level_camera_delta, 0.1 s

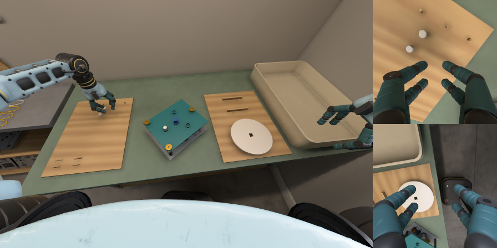R 432 311 173, 1 100 0, -3 0 -100, 63, tips 19 -40 131, 19 40 131, -19 40 131, -19 -40 131. L -394 468 409, 1 100 -1, 84 0 54, 24, tips 19 20 131, 19 -20 131, -19 -20 131, -19 20 131. Base. Camera 1350, 0 84 55, 100 0 0

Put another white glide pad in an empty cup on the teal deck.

R500500500500500500501t500499500i500500500m500501501r500500500 L467517523501463501499i500501500m500501500r500499500
